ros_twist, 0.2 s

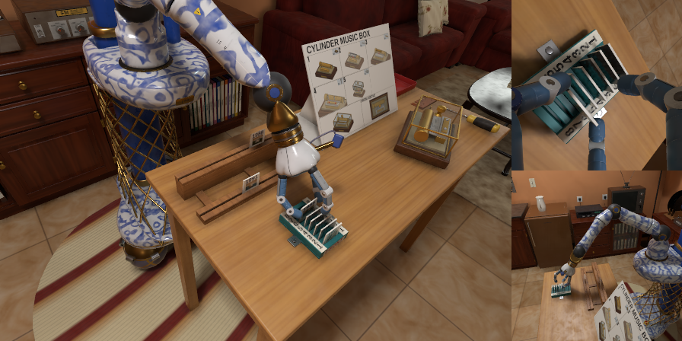R 740 67 77, 57 10 -82, 43 -89 18, 53, tips 0 -36 147, 26 15 146, -31 18 146. Base. Camera 977 -314 555, -56 49 -67, 61 79 7

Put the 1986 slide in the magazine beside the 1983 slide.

twist: {linear: {x: 0.000, y: -0.009, z: -0.009}, angular: {x: -0.04, y: 0.01, z: 0.00}}
gripper: {position: 0.038}
thumb: {thumb_x: 0.000, thumb_y: 0.000, thumb_z: 0.000}
index: {index_x: 0.000, index_y: 0.000, index_z: 0.000}
middle: {middle_x: 0.000, middle_y: 0.000, middle_z: 0.000}
cmd_vel: {linear: {x: 0.000, y: 0.000}, angular: {z: 0.00}}
